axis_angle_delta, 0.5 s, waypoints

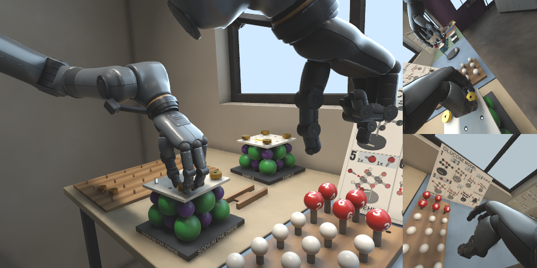R 502 -399 244, 0 0 -100, 92 -40 0, 40, tips 17 8 124, 27 84 125, 6 44 75, -13 40 67. L 440 -127 132, 0 1 -100, -14 99 1, 18, tips 17 -29 123, 25 -65 125, 6 -64 124, -13 -41 58. Base. Camera 174 -570 329, 57 80 -20, 80 -59 -8

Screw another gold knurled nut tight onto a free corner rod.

right position: 0.0 0.0 0.0; gripper: 3.9; thumb: 0.0 0.0 0.0; index: 0.0 0.0 0.0; middle: 0.0 0.0 0.0; ring: 0.0 0.0 0.0
left position: 0.2 0.0 0.0; rotation: 0.00 0.00 -1.00 58.5; gripper: 0.3; thumb: 0.1 -1.5 -0.5; index: -0.1 1.0 -0.3; middle: 0.0 0.5 -0.2; ring: 0.0 -0.1 -0.2
base: 0.0 0.0 0.0
